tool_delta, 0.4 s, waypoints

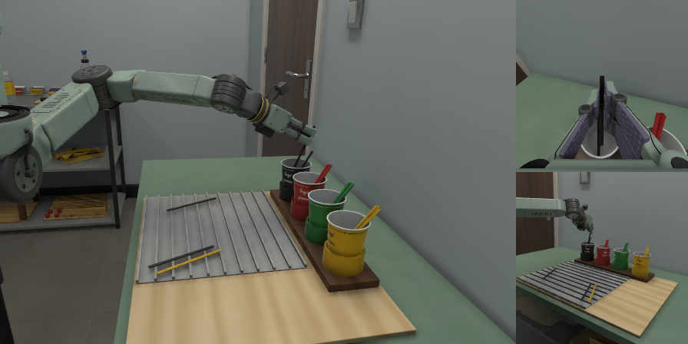R 132 255 982, 78 46 43, 48 -1 -88, 7. Base. Camera 455, 1 35 94, 100 -4 0

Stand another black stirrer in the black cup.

R446501514500510501501 B500500500
